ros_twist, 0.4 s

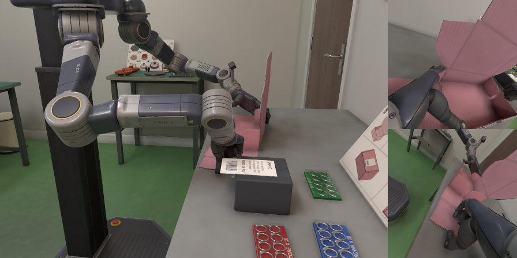R 465 -258 800, 2 9 -100, 15 98 9, 20, tips 16 22 109, 16 71 110, 6 44 72, -10 40 64, -21 39 58. L 524 79 853, -14 -86 -49, -99 8 14, 96, tips 24 37 106, 21 -130 107, 4 -130 108, -13 -131 104, -31 -124 85. Base. Camera 509 -1001 1158, -15 94 -32, 99 16 -1

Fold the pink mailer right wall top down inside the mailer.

right_twist: {linear: {x: 0.001, y: 0.025, z: -0.002}, angular: {x: 0.00, y: 0.00, z: -0.01}}
right_gripper: {position: 0.031}
right_thumb: {thumb_x: -0.001, thumb_y: -0.005, thumb_z: -0.015}
right_index: {index_x: 0.002, index_y: 0.001, index_z: -0.009}
right_middle: {middle_x: 0.000, middle_y: 0.000, middle_z: 0.000}
right_ring: {ring_x: 0.000, ring_y: 0.000, ring_z: -0.001}
right_little: {little_x: -0.001, little_y: 0.000, little_z: 0.000}
left_twist: {linear: {x: -0.001, y: 0.000, z: 0.001}, angular: {x: 0.00, y: 0.00, z: 0.00}}
left_gripper: {position: 0.096}
left_thumb: {thumb_x: 0.000, thumb_y: 0.000, thumb_z: 0.000}
left_index: {index_x: 0.000, index_y: 0.000, index_z: 0.000}
left_middle: {middle_x: 0.003, middle_y: 0.000, middle_z: 0.001}
left_ring: {ring_x: 0.000, ring_y: 0.000, ring_z: 0.000}
left_little: {little_x: 0.000, little_y: 0.000, little_z: 0.000}
cmd_vel: {linear: {x: 0.000, y: 0.000}, angular: {z: 0.000}}
